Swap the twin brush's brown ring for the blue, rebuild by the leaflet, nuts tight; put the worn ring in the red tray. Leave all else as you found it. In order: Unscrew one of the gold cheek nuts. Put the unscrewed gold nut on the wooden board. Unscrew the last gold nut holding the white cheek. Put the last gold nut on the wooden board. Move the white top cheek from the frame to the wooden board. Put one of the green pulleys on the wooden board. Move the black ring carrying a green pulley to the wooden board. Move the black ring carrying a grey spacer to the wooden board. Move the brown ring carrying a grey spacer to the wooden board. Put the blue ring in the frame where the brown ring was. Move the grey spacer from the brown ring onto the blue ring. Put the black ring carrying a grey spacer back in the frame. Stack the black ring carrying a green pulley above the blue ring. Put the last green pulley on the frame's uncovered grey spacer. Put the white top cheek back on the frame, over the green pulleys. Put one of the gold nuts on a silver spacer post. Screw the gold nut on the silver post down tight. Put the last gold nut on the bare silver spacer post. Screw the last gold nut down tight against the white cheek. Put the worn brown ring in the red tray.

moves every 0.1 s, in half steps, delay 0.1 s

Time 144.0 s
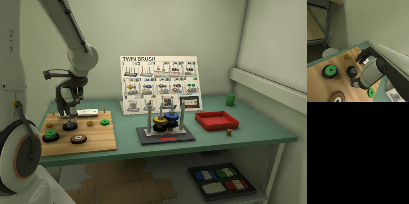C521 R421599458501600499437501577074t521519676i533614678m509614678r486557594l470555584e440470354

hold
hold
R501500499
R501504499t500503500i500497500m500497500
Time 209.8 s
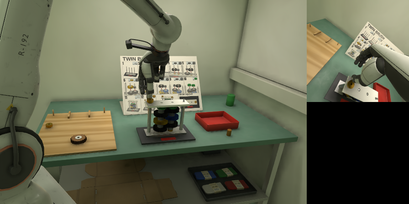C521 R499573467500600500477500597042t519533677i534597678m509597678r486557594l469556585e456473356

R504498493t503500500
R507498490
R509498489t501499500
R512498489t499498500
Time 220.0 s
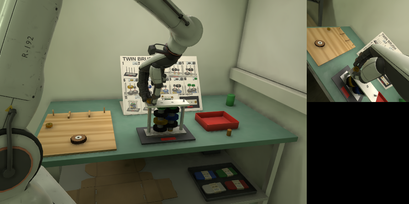C521 R503574452500600500441500581020t521545677i534587678m509587679r486557594l470556585e462474356

R499498496500504500500t502521493i498492497m499490496r500500496
R497496497500528500500t501519494r500500496l501501496
R499496499500554500500i499491498m500490496r500500496l501501496
R497496497501564499500t502520494r500501496
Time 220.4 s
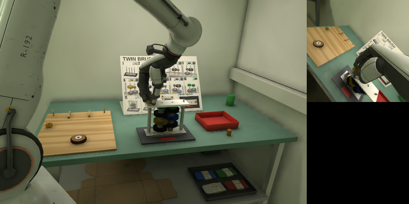C521 R503574452500600500448500585017t521548676i533586677m509587677r486557590l470556581e460473354

R497496497501566499500t503523492i498489497m500488495r500501496l500501497
R497496497501562499500t503526491i498489496m499487495r500501496l500501497
R497496497501556499500t503527490i497488496m499486494r500501496l500501497
R497496497500552497500r500501496l500501497
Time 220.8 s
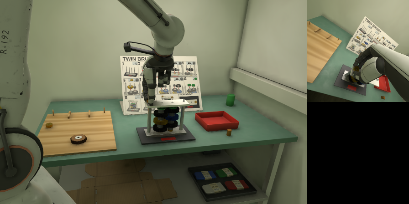C521 R502574452499600500493500600017t521548676i534585677m509587677r486558585l470557576e451469345

R499496499500544497500l500501497
R500496497500538497500r499502498l500501498
R500496497500538497500
R500496497500536497500
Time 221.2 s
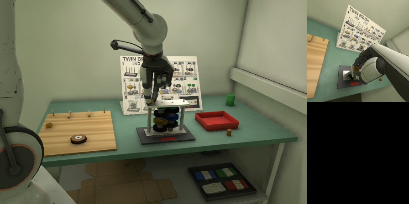C521 R502574452499600500528501596016t521549676i533586678m509587677r486559581l469559573e445468340

R500496497500536500500i498487495r500502499
R500496497500534500500
R500496497499528499500
hold
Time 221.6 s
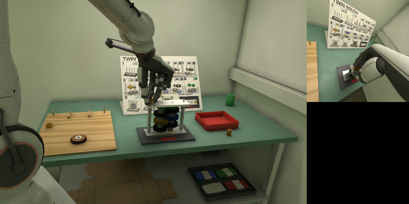C521 R502574452499600500552500585016t521549676i533586677m509587677r486561580l469559572e443467338

hold
hold
R500496497500516500500
R500496497500532500500
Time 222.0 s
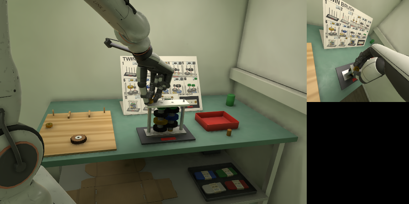C521 R502574452500600500558500582016t521549676i534586677m509587677r486561580l469559572e443467338

R500496497500538500500
R500496497500544500500
R500496497500556500500
R500496497499562499500
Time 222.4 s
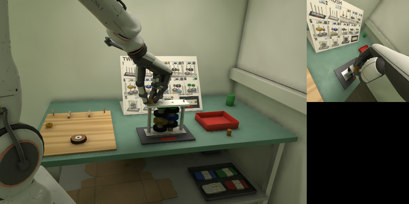C521 R502574452499600501578500563016t520549676i534585677m509587678r486561580l469559572e443468340

R500496497499564499500
R500496497499554499500
R500496497497528500500t506526491m499485494
R502496496
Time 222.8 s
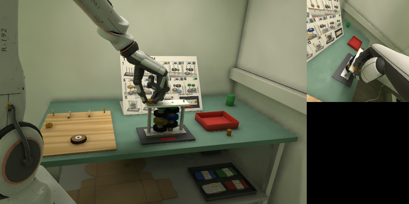C521 R502574452501600501597499524016t518549675i534585677m509587678r486561580l469559572e444469347

hold
Rt508527490m500485493
Rt505515496i498493498m500492497
R500494494501502501500t500501500i500499500m500499500
R502494496501504501500t500499500i500501500m500501500
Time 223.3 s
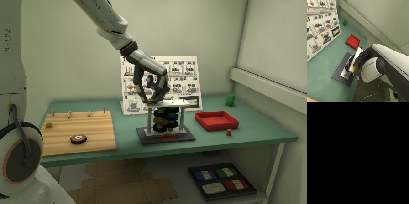C521 R502574452501600500598499521016t519549676i534585677m509587678r486561580l469559572e444469349

R502494496500504500500t500499500i500501500m500502500
R500496497500486500500t500499499i500501499m500503499
R499500496500450500500t500499500i500502500m500503500
R500500494500430500500t501493500i500508500m500506500r500499502l500499502
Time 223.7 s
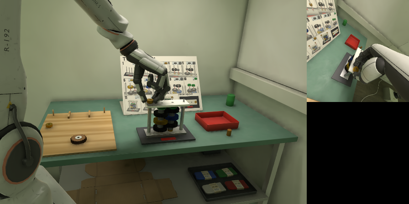C521 R502573452500600500597500523021t518546676i534588677m509589678r486561580l469559572e444469348

R500498494501436501500t502491501i499508501r500499505l501497508
R500496497501446501500t502494500r500498505l500499506
R500498497503452500500t502498500i499501500r500497509l500499503
R500498497503458500500t501500500r500498507l501498504
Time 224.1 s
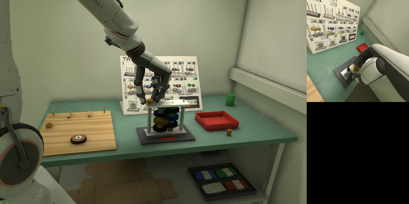C521 R502573452500600499577501564036t520538676i534595678m509595678r486560584l469557578e443468340

R502498496503462500500r499501505l502498504
R503496497503466500500r500500503l501499505
R503498497501466501500r500500502
R501498499501472501500l500500502
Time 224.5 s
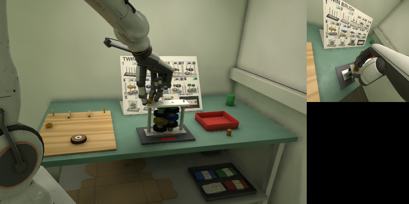C521 R502573452500600499555500584036t521538676i533595678m509595678r486558592l470555582e443467338

Rr500499501
R501498499
hold
hold
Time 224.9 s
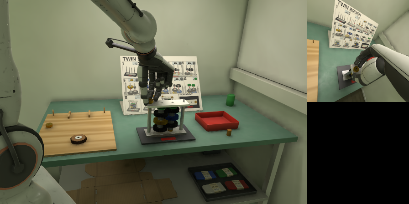C521 R502573452500600500544500590036t521538676i533595678m509595678r486557593l470555584e443467338

hold
Rt501502500i500499500m500498500
R500500497t501508500i500493500m500492500
Rt500511500i500490500m500489500
Rt500511500i500489500m500490500
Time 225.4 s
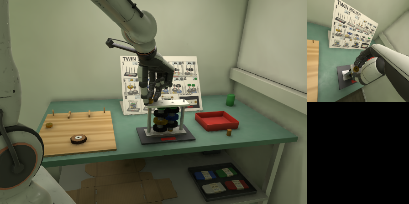C521 R502573452500600500544500590027t522542676i533591678m509590678r486557594l470555584e443467338

Rt500501499i500501500m500500499
Rt501508496i499498498m500497497r500501497l501501498
R497502497500502500500t502520492i498493496m500491494r500500496l501501496
R499500499500514500500t503525491i498488496m499487494r500500496
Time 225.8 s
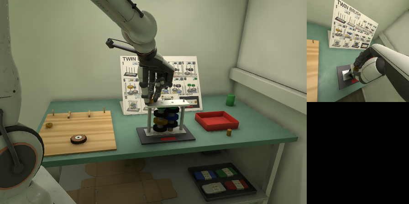C521 R502574452500600500544500590019t522548675i533589677m509588677r486557592l470556583e443467338

R499498499500528500500t503523492r500500496l501501496
R499498499500534500500t504524492i498487496m499487495r500500496l501501496
R499498499500536500500m500487495r500501496
R500498500499540499500r500501496l500501497
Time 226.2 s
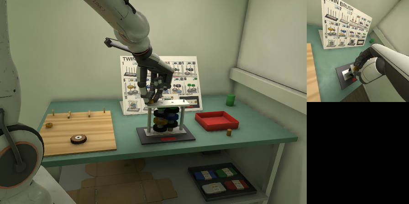C521 R502574452499600500562500579016t519550675i534587677m508587677r486557587l470557578e443467338

R501498499499536499500t507523492r500501496l500501497
R501498499500520497500
Rt509524491r499501497l500501497
R501498499500502500500
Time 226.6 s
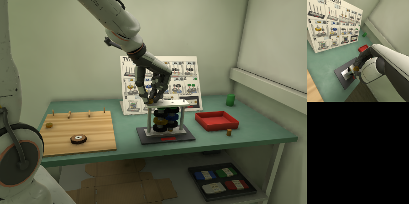C521 R502574452500600500576500565016t517550675i534586677m508587677r486558583l470558575e442467339

Rr499502498
hold
R501498499500510500500t510524491r500502498l500501499
R500498497500530500500
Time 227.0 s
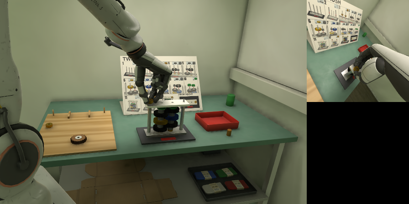C521 R502574452500600500576500565016t517549675i534586677m508587677r486560580l469559573e442467339

R501498499500548500500
R500498500500554500500
R500498500499546499500t510524492
R501498499499526499500
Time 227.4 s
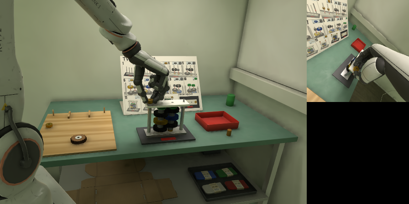C521 R502573452500600501593500536016t518549675i534587677m508587677r486561579l469560572e443468343

hold
R501498499500502500500
Rt510525491i497487496
hold
Rt506515495i498492497m500494497
R499498499500502500500t501503499i500499499m500499499
R499498499500504500500t500499500i500501500m500501500
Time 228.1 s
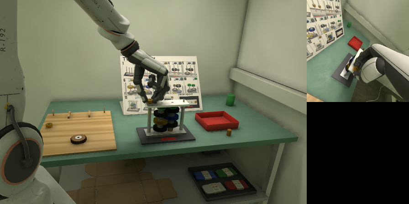C521 R502573452500600500596500529016t519549675i534587677m508585677r486561579l469560572e443468346

R500498500500504500500t500498500i500501500m500501500
R500498500500492500500t500498500i500502500m500501500
R500498497500462500500t501498500i500502500m500502500
R500498494500442500500t501493500i500505500m500507500r500499502l501498503
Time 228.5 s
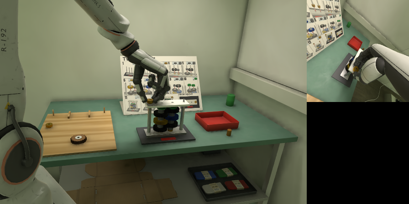C521 R502573452500600500595500530021t519546675i534589677m508588677r486561579l469560572e444468346

R500498494500440500500t502493501m500508500r500499505l500498505
R502498496501446501500r500496507l501497508
R503498497503454500500i500502501m501502501r500498508l500499505
R503496497503462500500t501499501r500500506l500500504
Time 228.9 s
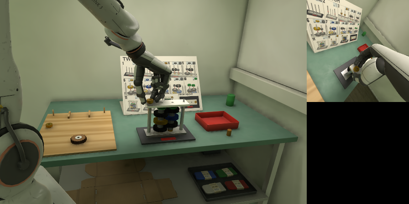C521 R502574452500600499574501567034t520539676i534594677m508596677r486559584l469557577e443468339

R502498496501464501500r500501505l500500502
R502498496501464501500m500499500r500500503l501500502
R503498497503466500500r500500503l501500502
R503498497501466501500r500499502l501500502
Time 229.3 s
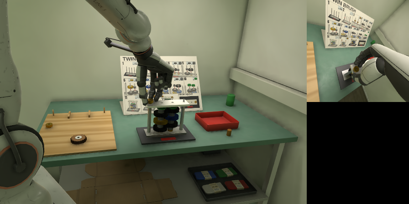C521 R502573452500600499552501585036t521538677i534595678m509596678r486558591l469557581e443467338

R500498497501466501500r500499502
R500498497501468501500l500499501
R501498499501480501500l500499501
hold
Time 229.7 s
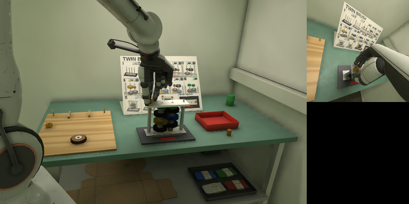C521 R502573452501600499529500596035t521538677i534595678m509595678r486557594l470557583e445468339

R500498497501500501500l501499501
hold
hold
R500500497t500503500i500497500m500497500
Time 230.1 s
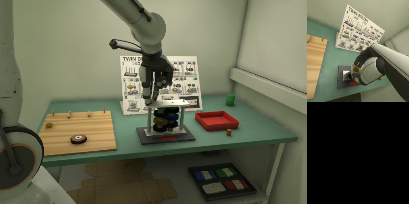C521 R502573452500600500526500597035t521538677i534595678m509595678r486557594l470555585e445468340

R500502497t500509500i500491500m500492500
Rt500512500i500488500m500488500
Rt500505499i499498499m500498499r500500499
R499498499t501511496i499495498m499495497r500501497l500501497
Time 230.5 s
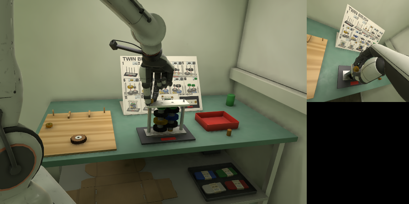C521 R502574452500600500526500597021t521546677i534588679m509589678r486557594l470555585e445468340

Rt502522492i498490496m499491495r500500496l501500496
R500498497500502500500t503527489i498486495m499487494r500500496l501501496
R500498497500514500500t503526491r500500496l501501496
R499498499500528500500t503526491i497487496m500486495r500500496l501501496
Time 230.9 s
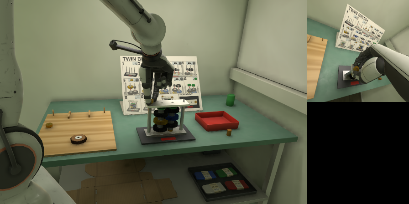C521 R502574452500600500527500596017t521549675i534586677m509588677r486557590l470556581e445468340

R499496499500536500500r500500496
R501496499499534499500r499501496l500501497
R501498499499534499500t506526491m499485494r499501496l500501497
R501498499500536500500
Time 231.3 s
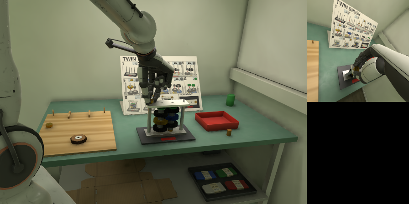C521 R502574452499600500548500588016t518550675i534586677m509588678r486557585l470557577e443467338

R500498497500538500500t509526491r500501497l500501497
R500498497499540499500
R501496499499536499500
Rt512526491i497487495r500502498l500501499
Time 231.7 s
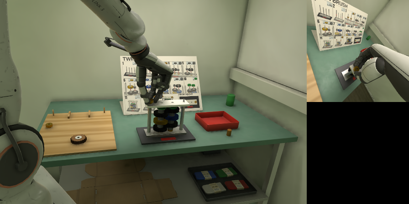C521 R502574452499600500570500571015t515550675i534586678m509588677r486558581l469559573e442467339

R500496497499506499500
Rt514526490i497486495r499502499
hold
R499498499500510500500
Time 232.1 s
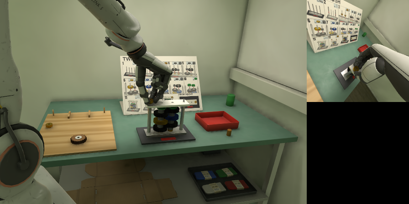C521 R502574452500600500576500565015t516550675i534587678m508585677r486560580l469560572e442467339

R499498499500534500500
R497496500500556500500t514526491i497485495m500490496r500501499
R497496503500566500500
R499498501500558500500
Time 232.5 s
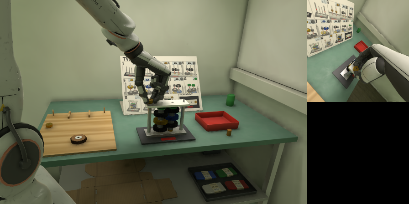C521 R502574452500600500589500546014t517550675i534587678m508585677r486560580l469560572e443468342

R497498503500532500500t514526491i496483494
hold
Rt516526491
R500500503499502501500
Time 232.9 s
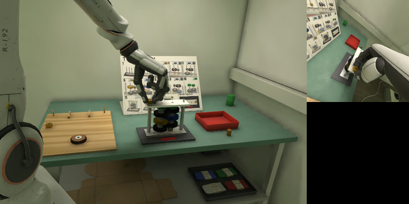C521 R502573451500600501598499521013t515551675i534587678m509583676r486561579l469560572e444469347

Rt517526490
R497500503500502500500
hold
Rt518526490
